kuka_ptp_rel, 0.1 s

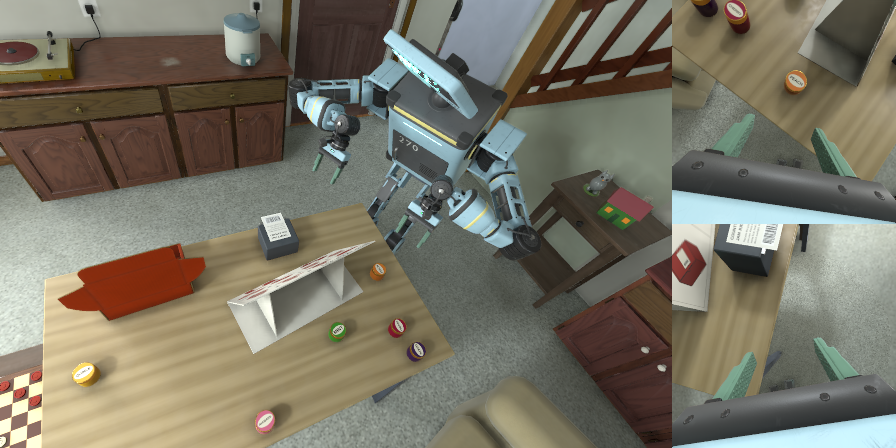R joints 98 54 -71 137 61 -97 78, 439 -210 158, 41 -1 -91, -1 -100 0, 80. L joints 95 48 -67 135 59 -100 77, 442 191 157, 41 0 -91, -1 -100 -1, 80. Torso joints 404. Base. Camera 1255 323 1075, -56 -29 -78, -63 76 17

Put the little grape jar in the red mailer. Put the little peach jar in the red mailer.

SET_base({forward 2.6, left 5.9, turn_left 0.82})
